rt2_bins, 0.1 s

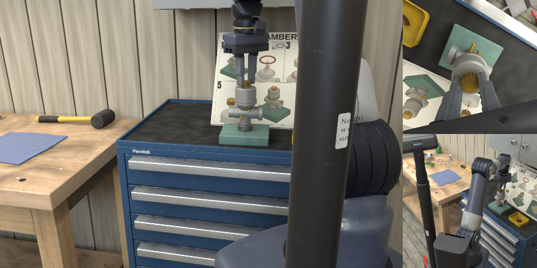R 534 -93 165, 0 0 -100, -17 99 0, 25. Base. Camera -320 378 366, 87 -35 -34, -38 -93 -2

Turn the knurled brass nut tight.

0 128 128 128 128 128 126 255 128 128 128
